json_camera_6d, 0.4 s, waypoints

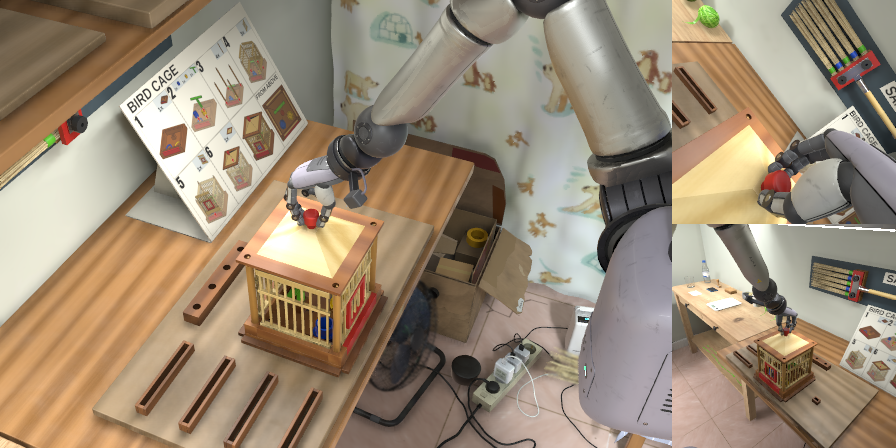R -37 -9 1173, -1 74 67, -93 -26 27, 16, tips 13 25 105, 20 52 105, 5 55 106, -8 29 54. Base. Camera 1019, 0 -74 -67
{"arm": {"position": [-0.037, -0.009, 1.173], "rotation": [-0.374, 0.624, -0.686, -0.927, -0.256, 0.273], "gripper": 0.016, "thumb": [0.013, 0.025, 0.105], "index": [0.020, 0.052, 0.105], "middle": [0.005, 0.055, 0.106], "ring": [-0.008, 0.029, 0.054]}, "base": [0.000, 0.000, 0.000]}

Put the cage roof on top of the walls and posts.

{"arm": {"position": [-0.037, -0.003, 1.179], "rotation": [-0.376, 0.623, -0.685, -0.926, -0.259, 0.273], "gripper": 0.002, "thumb": [0.015, 0.039, 0.100], "index": [0.019, 0.046, 0.103], "middle": [0.005, 0.047, 0.102], "ring": [-0.008, 0.029, 0.054]}, "base": [0.000, 0.000, 0.000]}
